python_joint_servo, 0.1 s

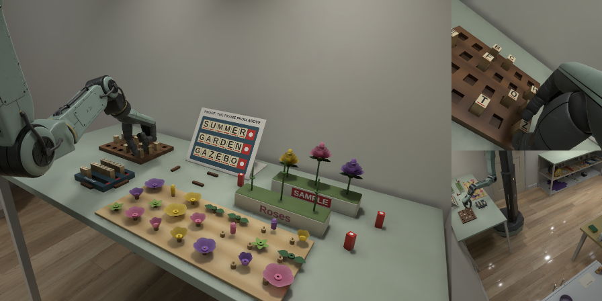R joints -71 2 103 -19 -71 30, 292 470 48, 3 2 -100, 75 66 3, 9, tips 19 36 149, 21 76 150, 8 52 89, -13 49 80. Torso joints 693. Camera 351 -544 445, 22 90 -38, 97 -23 3
arm.servo_j([-1.240, 0.036, 1.797, -0.336, -1.244, 0.527])
arm.gripper.move(0.009)
arm.move_thumb(0.019, 0.036, 0.149)
arm.move_index(0.021, 0.076, 0.150)
arm.move_middle(0.008, 0.052, 0.089)
arm.move_ring(-0.013, 0.049, 0.080)
torso.move(0.693)

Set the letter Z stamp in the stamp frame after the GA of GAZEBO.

arm.servo_j([-1.241, 0.035, 1.796, -0.337, -1.242, 0.529])
arm.move_index(0.020, 0.076, 0.149)
